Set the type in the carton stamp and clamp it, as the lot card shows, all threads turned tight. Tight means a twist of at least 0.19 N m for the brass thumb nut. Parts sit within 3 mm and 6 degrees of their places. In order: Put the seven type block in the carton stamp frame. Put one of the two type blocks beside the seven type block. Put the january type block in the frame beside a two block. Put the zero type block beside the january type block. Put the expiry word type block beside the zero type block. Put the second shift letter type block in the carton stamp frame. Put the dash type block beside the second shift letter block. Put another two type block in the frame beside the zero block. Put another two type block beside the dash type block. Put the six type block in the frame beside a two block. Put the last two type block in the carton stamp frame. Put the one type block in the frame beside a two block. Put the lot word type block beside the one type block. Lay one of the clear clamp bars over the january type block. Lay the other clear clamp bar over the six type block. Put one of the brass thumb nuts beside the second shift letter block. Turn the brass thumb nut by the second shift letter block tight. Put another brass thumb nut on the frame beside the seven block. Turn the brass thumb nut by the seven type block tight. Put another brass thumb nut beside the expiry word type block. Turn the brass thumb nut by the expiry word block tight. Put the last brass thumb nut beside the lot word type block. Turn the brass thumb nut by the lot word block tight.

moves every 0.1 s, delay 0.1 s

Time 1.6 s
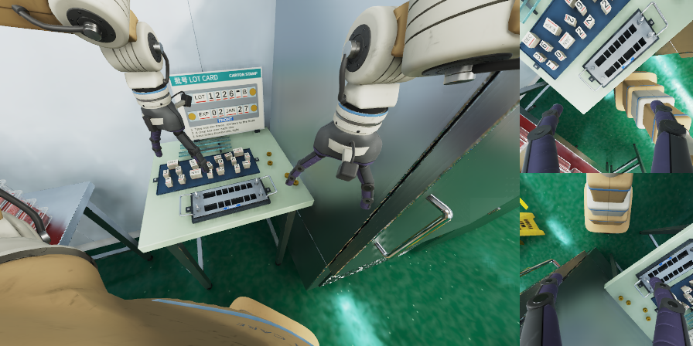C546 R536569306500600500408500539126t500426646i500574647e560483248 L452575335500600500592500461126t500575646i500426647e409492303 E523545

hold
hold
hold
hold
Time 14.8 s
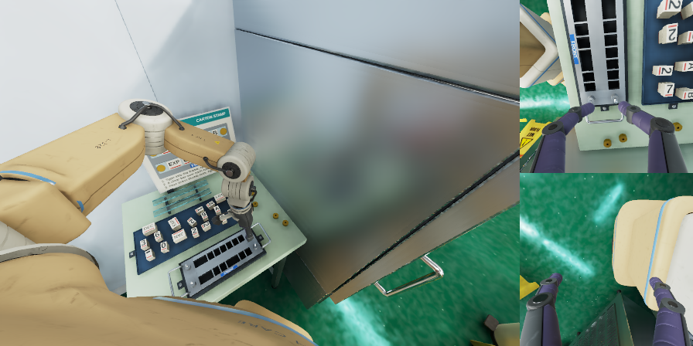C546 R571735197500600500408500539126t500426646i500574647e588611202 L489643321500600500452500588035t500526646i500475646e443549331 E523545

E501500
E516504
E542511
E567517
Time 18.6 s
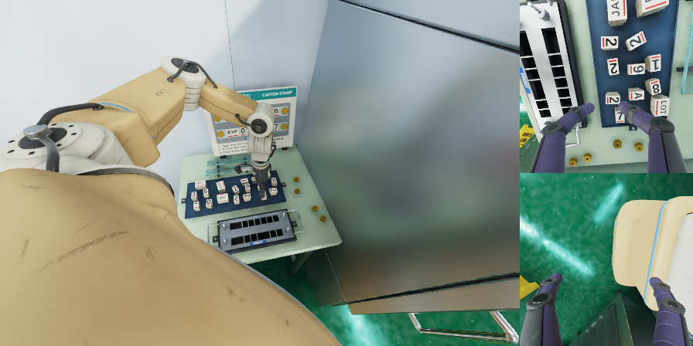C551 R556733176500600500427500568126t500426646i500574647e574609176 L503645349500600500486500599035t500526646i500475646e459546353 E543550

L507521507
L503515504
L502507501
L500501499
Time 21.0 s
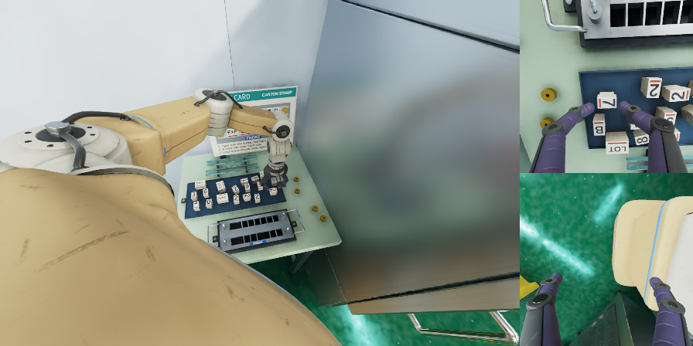C551 R555733176500600500427500568126t500426646i500574647e573609176 L517656358500600500402500481035t500526646i500475646e472560347 E543550

L499502499500501500500
L498505498
L498507498
L499508498t500495500i500505500
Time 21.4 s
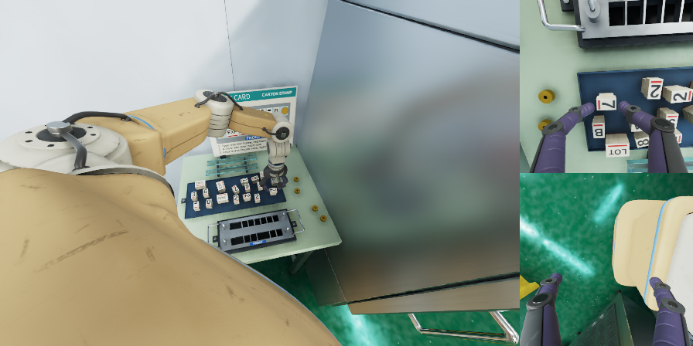C551 R555733176500600500427500568126t500426646i500574647e573609176 L517658358500600500402500482035t500526646i500475646e472561347 E543550

L499506498t500496499i500505499
L500503499t500496500i500504500
Lt500496499i500506499
L499496499501501500500t500491497i500513496
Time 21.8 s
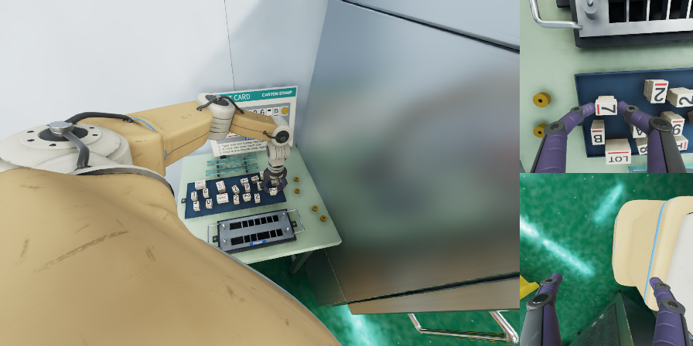C551 R555733176500600500427500568126t500426646i500574647e573609176 L517660358500600500402500482029t500523646i500477647e473563346 E543550

L499485495501506500500t500487495i500519493
L500475489500513499500
L501474476500523500500t500487496i500519493
L503477464500533501500
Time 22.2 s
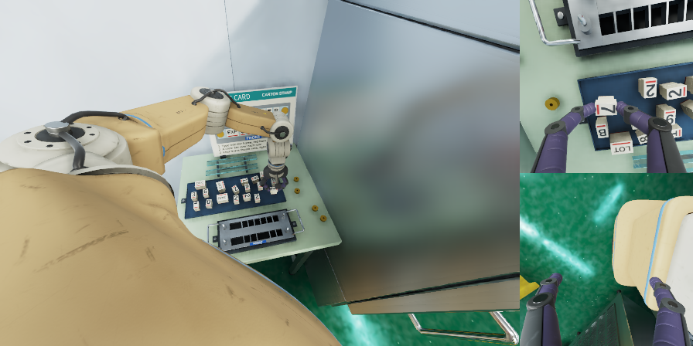C551 R555733176500600500427500568126t500426646i500574647e573609175 L517653355501600501400501496027t500521645i500478646e471560348 E543550

L504480454499539501500e506485502
L504482450499542500500e515482500
L504484449500542501500e521483497
L503486450500541501500e526484494
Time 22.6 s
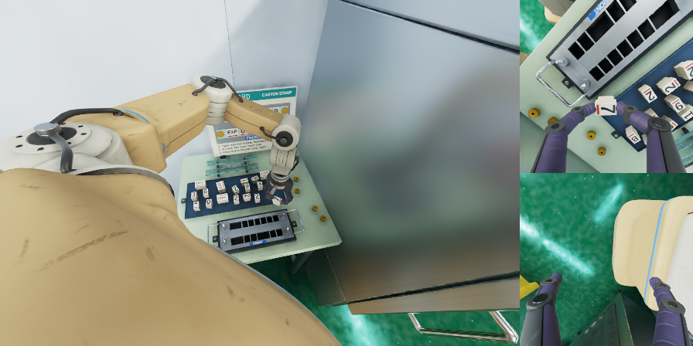C551 R556733176500600500427500568126t500426646i500574647e573609176 L519645335501600501415500553027t500521646i500478646e473553349 E543550

L502492454499537501500e525491492
L502500462499532501500e522499491
L502511470499529501500e519508490
L501519478499526500500e515513490
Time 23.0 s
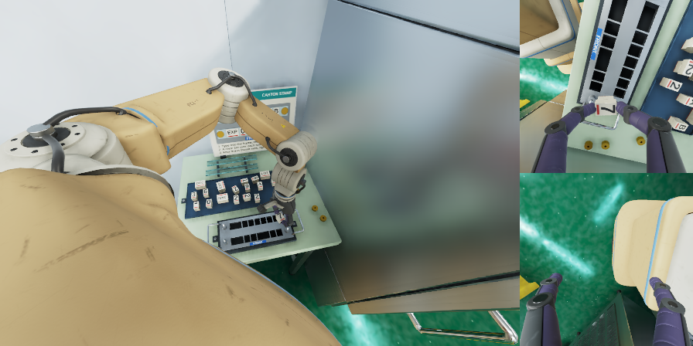C551 R555733176500600500427500568126t500426646i500574647e573609176 L521645316500600501459499591027t500521646i500478646e485551345 E543550

L500523486499520500500
L499522494500514500500
L499513498500507499500
hold
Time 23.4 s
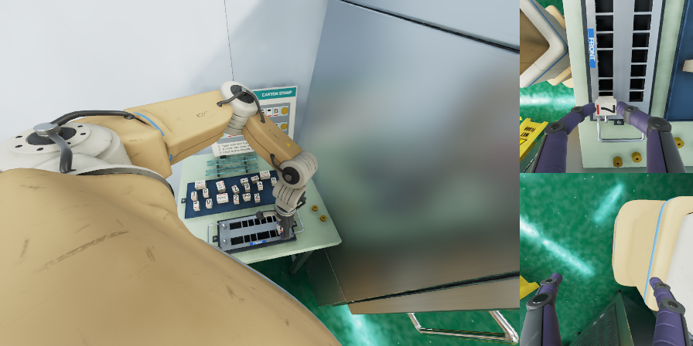C551 R555733176500600500427500568126t500426646i500574647e573609176 L521654312499600500480500598027t500521646i500478646e487555342 E543550

L499499500
hold
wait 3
L498499500
hold
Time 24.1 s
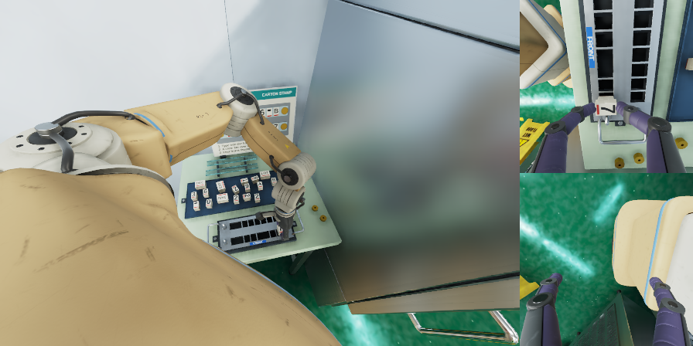C551 R555733176500600500427500568126t500426646i500574647e573609176 L521654312500600500480500598027t500521646i500478646e487556342 E543550

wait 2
L498500500
L497500500500500501500
L497500500
hold
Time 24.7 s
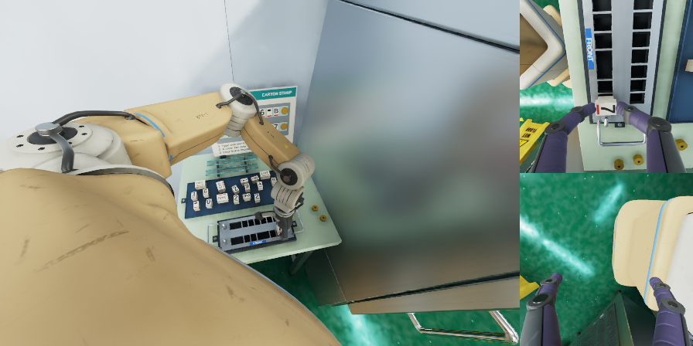C551 R555733176500600500427500568126t500426646i500574647e573609176 L520654312499600500480500598027t500521646i500478646e487556342 E543550

hold
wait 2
L499499499500501499500
L499501499
L499503499
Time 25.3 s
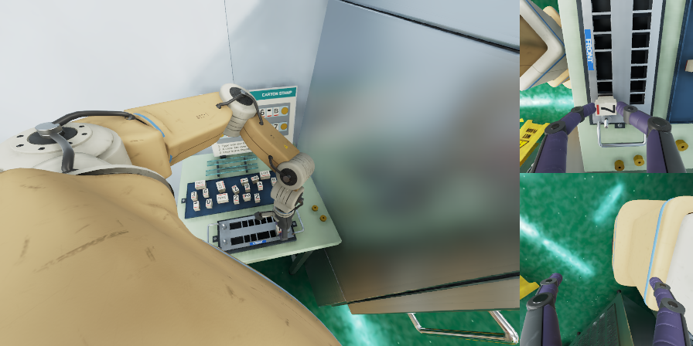C551 R555733176500600500427500568126t500426646i500574647e573609176 L520655312500600500481500598027t500521646i500478646e487556343 E543550

L499504499
L499504499
L498505499
L498498500
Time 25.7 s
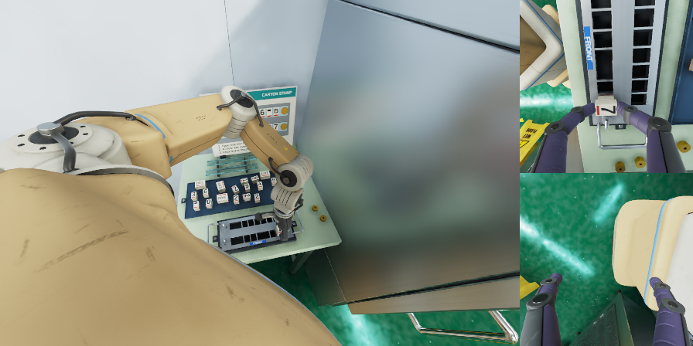C551 R555733176500600500427500568126t500426646i500574647e573609176 L520657312500600500481500598026t500521646i500479646e486558342 E543550

hold
hold
hold
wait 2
L499493499
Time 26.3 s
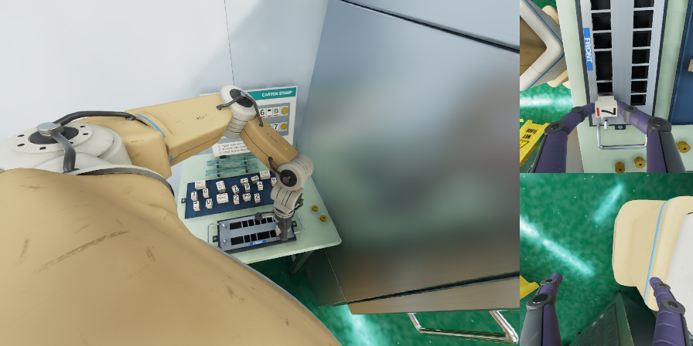C551 R555733176500600500427500568126t500426646i500574647e573609176 L520656312500600500481500598026t500522646i500479646e486557342 E543550

L499488499
hold
hold
hold
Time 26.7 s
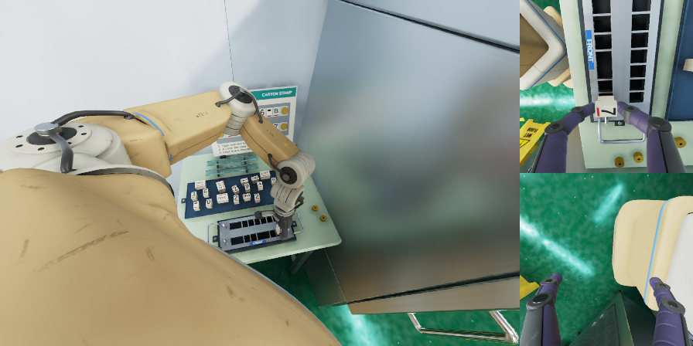C551 R555733176500600500427500568126t500426646i500574647e573609176 L520653312500600500481500598026t500522646i500479646e486556343 E543550

hold
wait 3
L498496500501500495500
L498494499502500491500
L497494499502500490500
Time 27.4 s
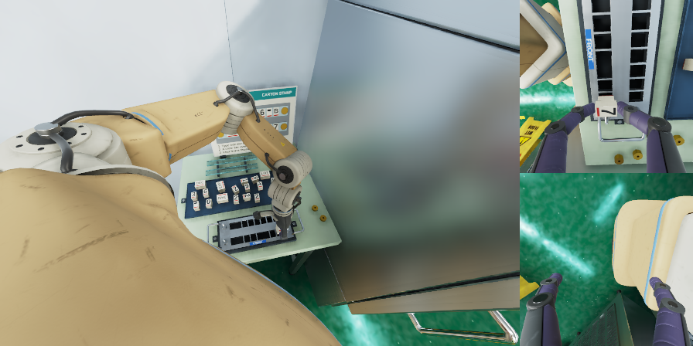C551 R555733176500600500427500568126t500426646i500574647e573609176 L520652312505600501481500598026t500522646i500479646e485556344 E543550

L496495499502500490500
hold
L499499499501500498500
hold
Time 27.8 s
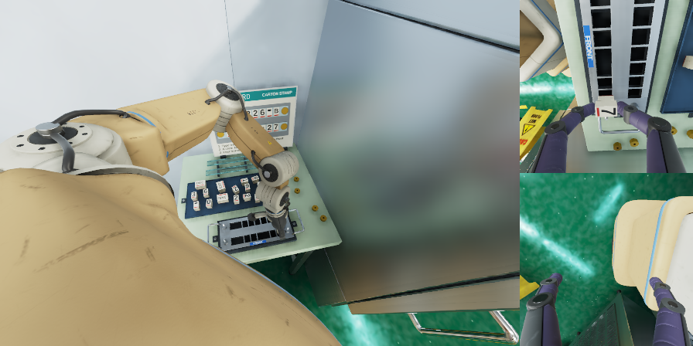C551 R556733176500600500427500568126t500426646i500574647e574609176 L520651312516599504481499598026t500522646i500479646e479556346 E543550

hold
L499499499
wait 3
L499499499
L499500499
L499501499
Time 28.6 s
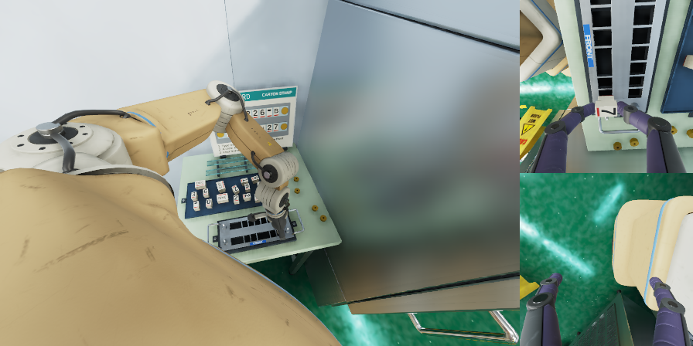C551 R555733176500600500427500568126t500426646i500574647e573609176 L520651312516599504481499598026t500522646i500479646e479557346 E543550

L499503499
L499504499
L499504500
L499505500
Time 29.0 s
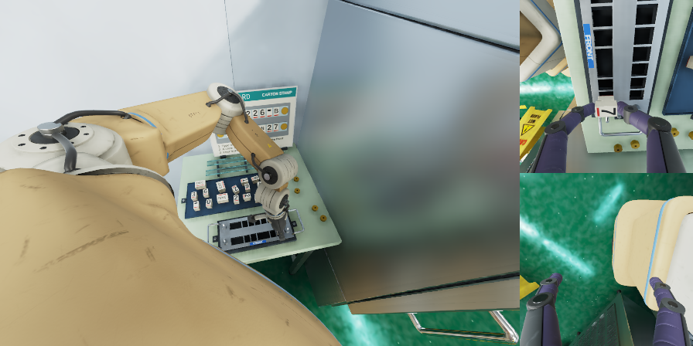C551 R555733176500600500427500568126t500426646i500574647e573609176 L520653312516599504481499598026t500522646i500479646e479558346 E543550

L499505499
L499504499
L499504500
L499504500
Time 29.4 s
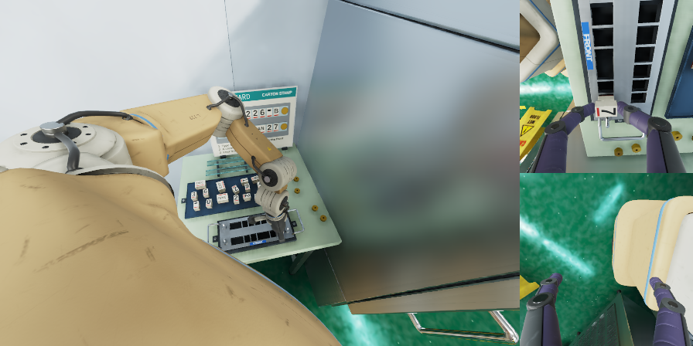C551 R555733176500600500427500568126t500426646i500574647e573609176 L520656312516599504481499598026t500522646i500479646e479559345 E543550

L499504499
L498505499
L499499500
L498497499
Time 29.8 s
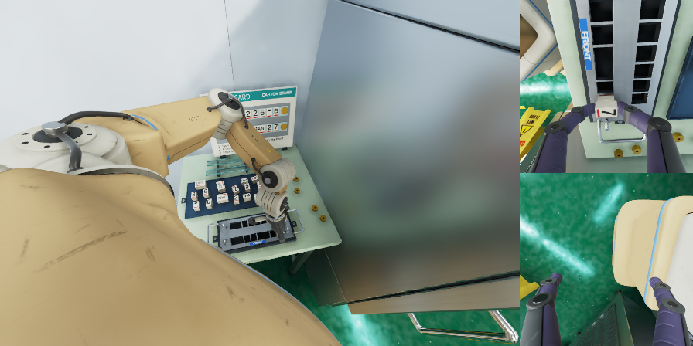C551 R555733176500600500427500568126t500426646i500574647e573609176 L520657312516599504481499598026t500522646i500479646e478561345 E543550

hold
L499499499
hold
hold
L499491499
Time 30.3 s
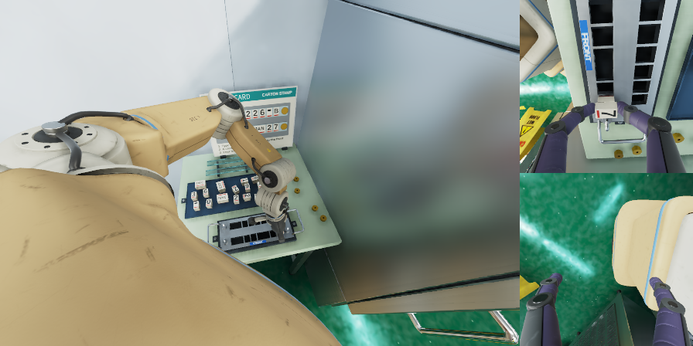C551 R555733176500600500427500568126t500426646i500574647e573609176 L520657312516599504481499598026t500522646i500479646e478560345 E543550

L499485499
L499489500
hold
hold
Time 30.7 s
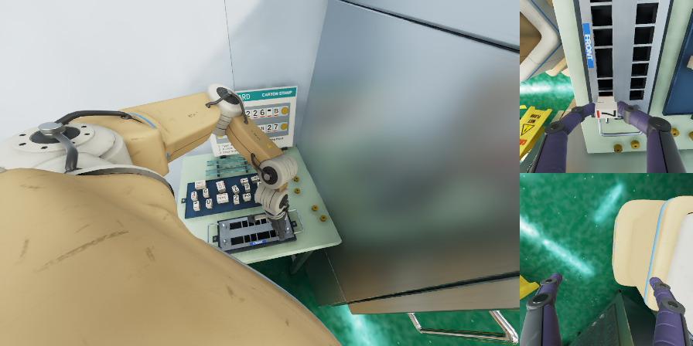C551 R555733176500600500427500568126t500426646i500574647e573609176 L520653312516599504481499598026t500522646i500479646e478558346 E543550

hold
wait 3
L497496499500500494500
L496494498501500489500
L496496499501500491500
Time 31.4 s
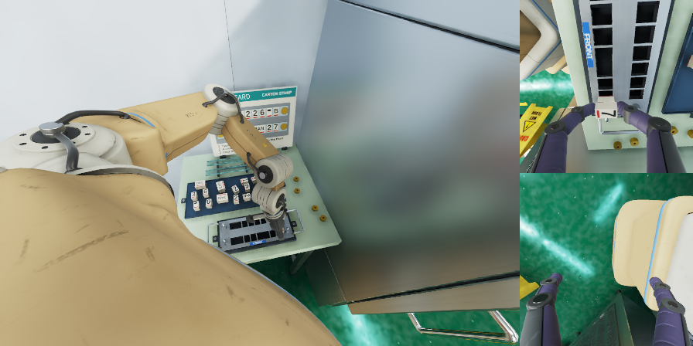C551 R555733176500600500427500568126t500426646i500574647e573609176 L519652312521598504481500598026t500522646i500479646e476558347 E543550

hold
hold
hold
hold
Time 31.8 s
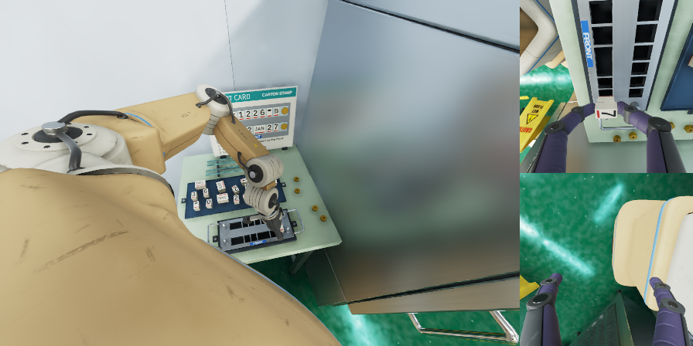C551 R556733176500600500427500568126t500426646i500574647e573609176 L519652312527596505481500598026t500522646i500479646e471559348 E543550

hold
L500499498501500497500
L501498499501499494500t500486495i500518495
L501498500501499495500
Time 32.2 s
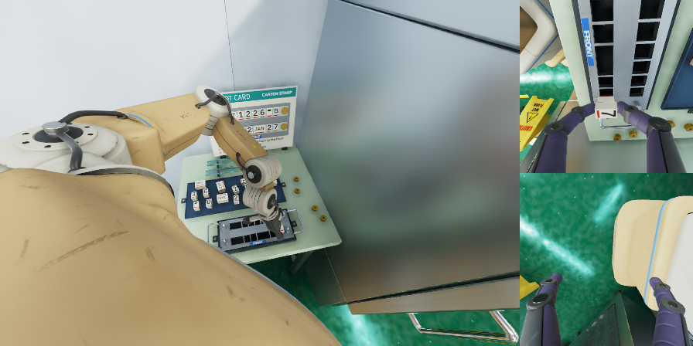C551 R555733176500600500427500568126t500426646i500574647e573609176 L519652312529595506481500598026t500522646i500479646e470560348 E543550

hold
L499500499t500488496i500517494
Lt500490497i500515495
Lt500491497i500514496
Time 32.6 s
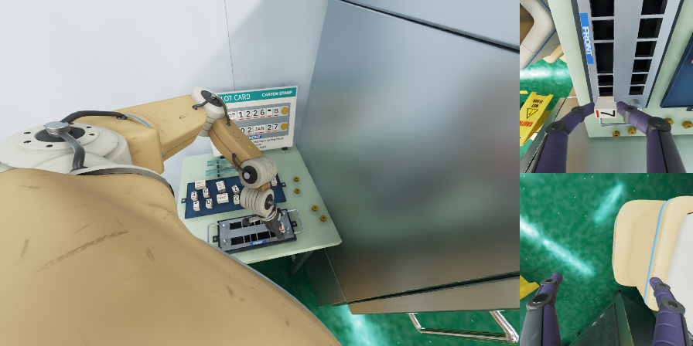C551 R556733176500600500427500568126t500426646i500574647e573609176 L520652312532594506480500598027t500521646i500478647e467561348 E543550

Lt500492497i500512496
Li500511496
Lt500493498i500511497
Lt500492497i500512496
Lt500490497i500515495
hold
L500499498i500516495
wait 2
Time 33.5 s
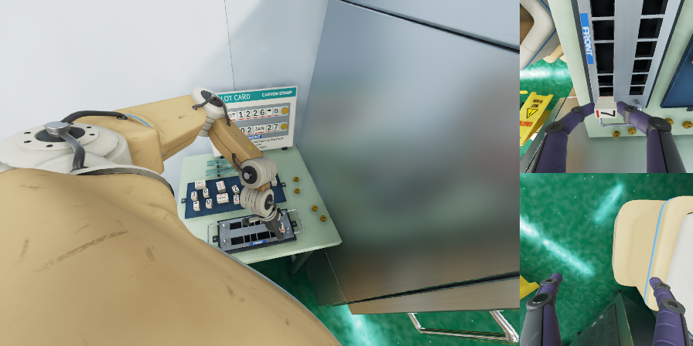C551 R556733176500600500427500568126t500426646i500574647e573609176 L520652312532594506480500598027t500521646i500478647e468561348 E543550

Li500514495
hold
L499498500500501502500
L498497500499501505500
L497497500499500505500
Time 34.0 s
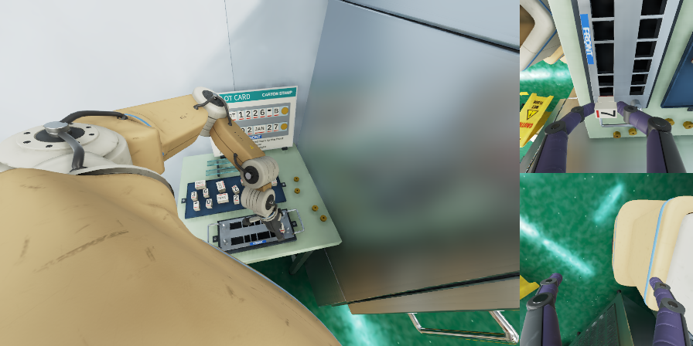C551 R556733176500600500427500568126t500426646i500574647e574609176 L520652312529596505481500598027t500521646i500478646e470560348 E543550

L498498500
hold
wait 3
L499500499
L499500500
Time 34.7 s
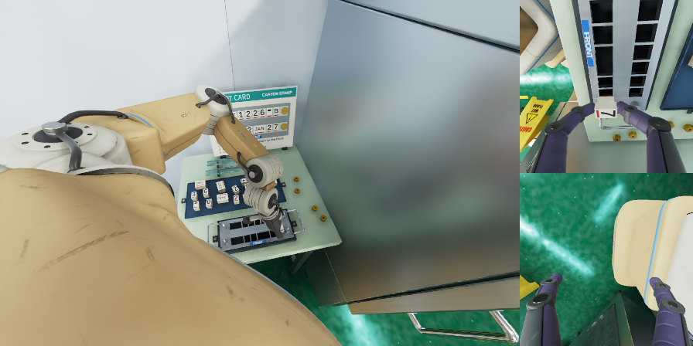C551 R556733176500600500427500568126t500426646i500574647e573609176 L519652312527596505481500598027t500521646i500478646e471560348 E543550

L499501500
L500503500
L499504499
L499504499
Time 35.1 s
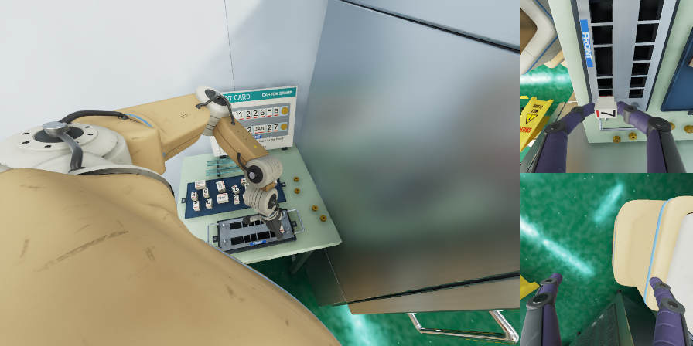C551 R556733176500600500427500568126t500426646i500574647e573609176 L519653312527596505481500598027t500521646i500478646e470561348 E543550

L499505499
L499505499
L499504500
L499504500
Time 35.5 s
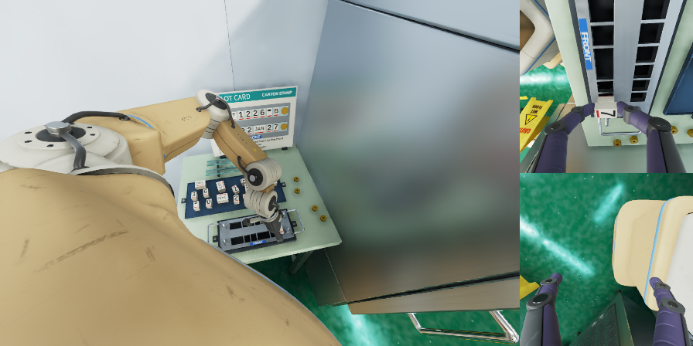C551 R556733176500600500427500568126t500426646i500574647e573609176 L519655312527596505481500598027t500521646i500478646e470562347 E543550

L500504499
L500505499
L499505499
L499498499t500488496i500517495
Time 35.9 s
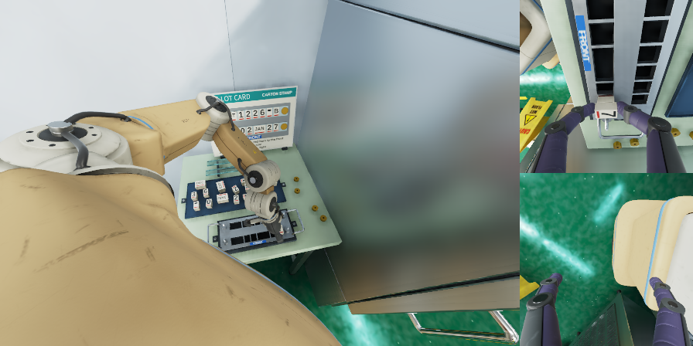C551 R556733176500600500427500568126t500426646i500574647e573609176 L519658312527596505481500598027t500522646i500478646e470564347 E543550

Lt500487495i500518494
hold
hold
hold
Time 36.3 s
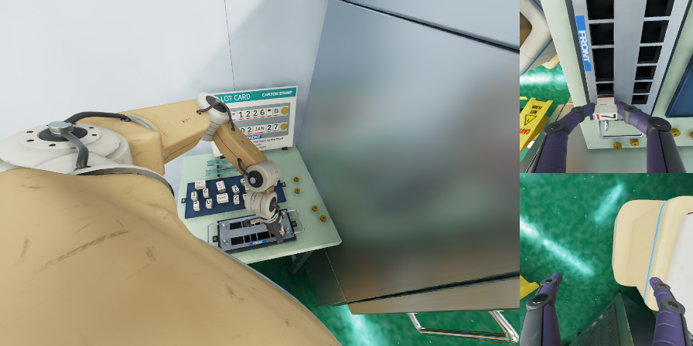C551 R555733176500600500427500568126t500426646i500574647e573609176 L519657312527596505481500598026t500521646i500478646e470564347 E543550

hold
L498490499
L498483499
L499488500t500488496i500519493
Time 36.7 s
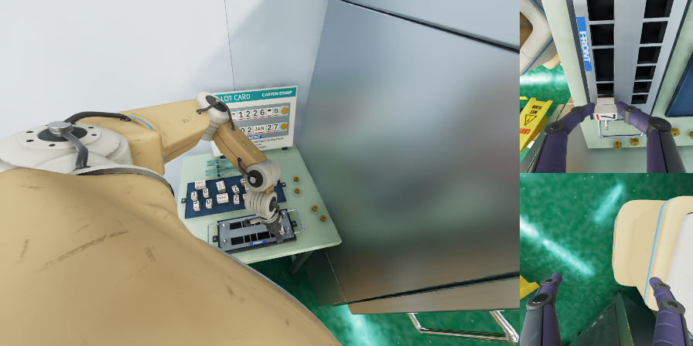C551 R555733176500600500427500568126t500426646i500574647e573609176 L519656312527596505481500598026t500521645i500478646e470563347 E543550

L500496500
hold
hold
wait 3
L499499498500500493500
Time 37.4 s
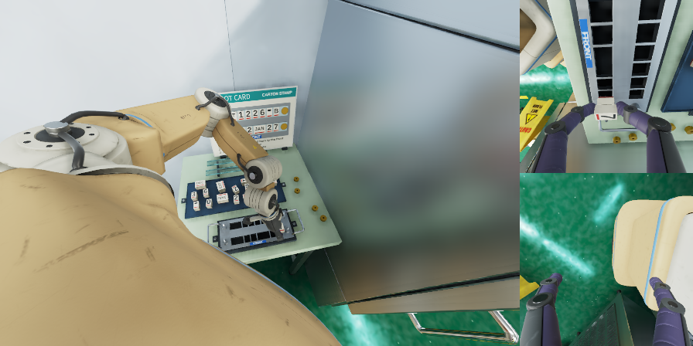C551 R556733176500600500427500568126t500426646i500574647e573609176 L519653312527596505481500598026t500521646i500478646e470561348 E543550

L499499498500501487500
L498499499501501484500
L498499500502501484500
L498498501502500490500
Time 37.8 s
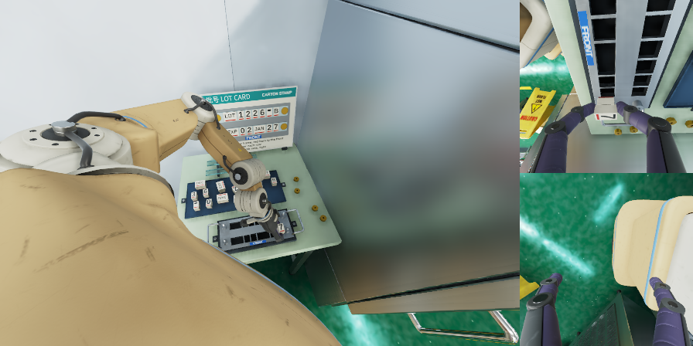C551 R556733176500600500427500568126t500426646i500574647e573609176 L519653311543590505482503598026t500521646i500478646e452566348 E543550

L499498501
L500499500500500498500
L500499500
hold
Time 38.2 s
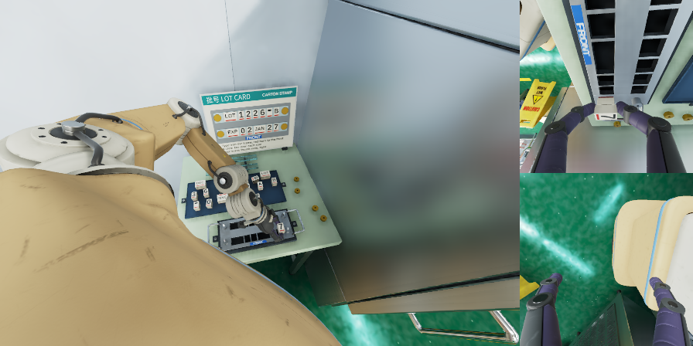C551 R556733176500600500427500568126t500426646i500574647e574609176 L519653312548587506483503598026t500521646i500478646e449567348 E543550

hold
hold
hold
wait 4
L499502499500500501500
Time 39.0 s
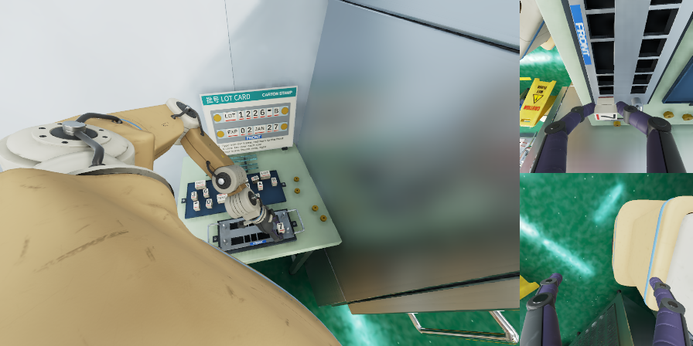C551 R556733176500600500427500568126t500426646i500574647e574609176 L519653312549587506483503598026t500521646i500478646e449567347 E543550

L499506499501500503500
L500507499
L500505500
L499504499
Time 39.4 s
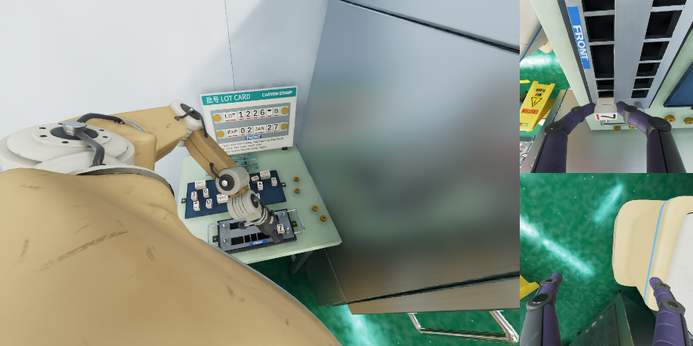C551 R556733176500600500427500568126t500426646i500574647e573609176 L519656312547588507483502598026t500521646i500478646e451569347 E543550

L499502499
hold
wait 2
L500500499
L500501499
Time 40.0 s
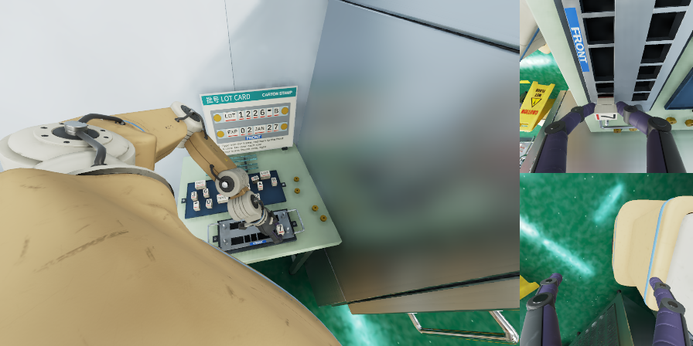C551 R556733176500600500427500568126t500426646i500574647e574609176 L519657312547588507483502598026t500521646i500478646e451569347 E543550

L499501499
L499501499
L499502499
L500502499
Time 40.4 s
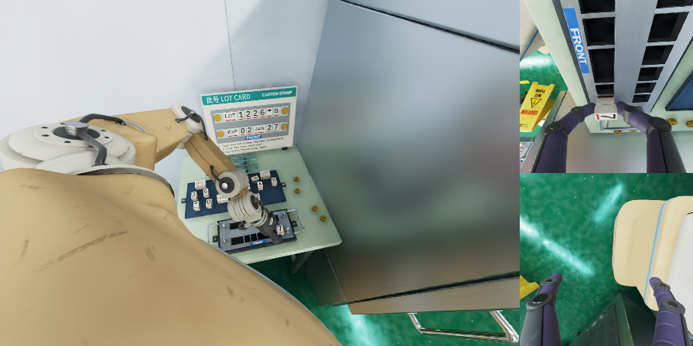C551 R556733176500600500427500568126t500426646i500574647e574609176 L519658312547588507483502598026t500521646i500478646e451570346 E543550

L500502499
L500502499
L499502500
L499501500
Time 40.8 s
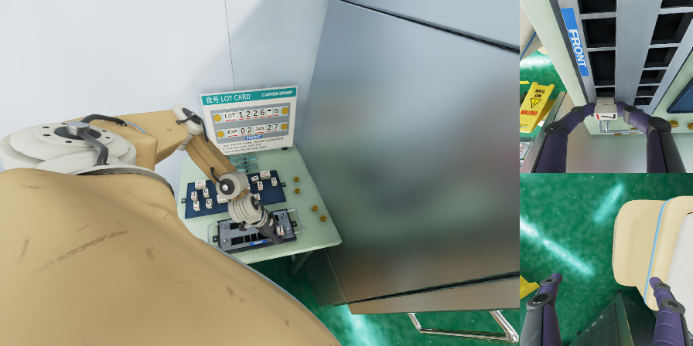C551 R556733176500600500427500568126t500426646i500574647e574609176 L519660312547588507483502598026t500521646i500478646e451571346 E543550

L500499499
hold
hold
hold
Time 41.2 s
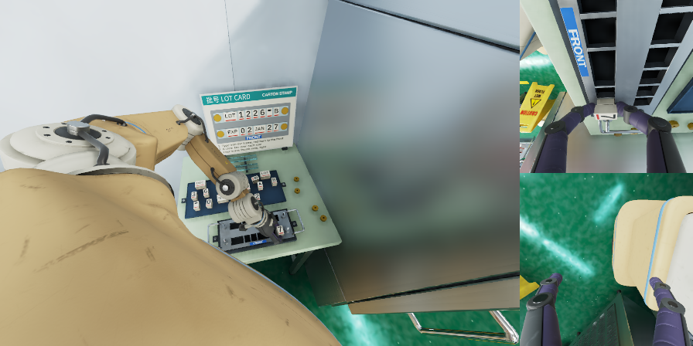C551 R556733176500600500427500568126t500426646i500574647e574609176 L519660312547588507483501598026t500521646i500478646e451571346 E543550

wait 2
L499498500t500494498i500510497
Lt500499500i500501500
Lt500502500i500498500
L500497499t500503500i500497500
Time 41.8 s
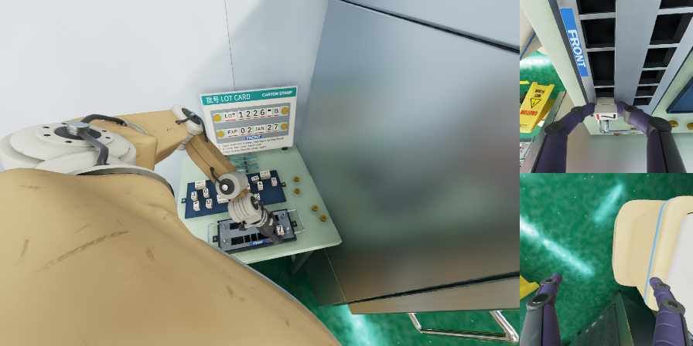C551 R556733176500600500427500568126t500426646i500574647e574609176 L519659312547588507483502598028t500522646i500478646e451571346 E543550

hold
hold
Lt500501500
Lt500501500
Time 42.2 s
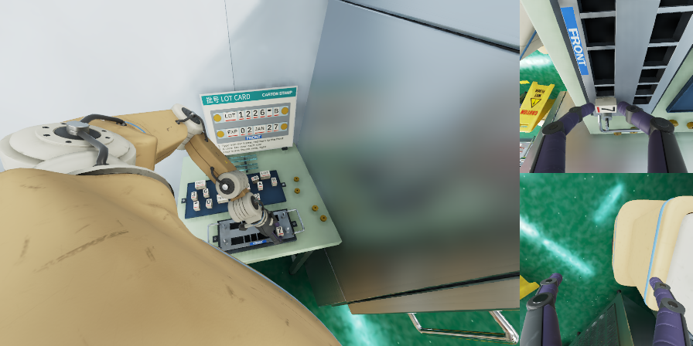C551 R556733176500600500427500568126t500426646i500574647e574609176 L519659312547588507483502598034t500525646i500475646e451570346 E543550

hold
L499498499
L499495500
L497489504500500501500
L494484510499500503500
L487489524498500509500
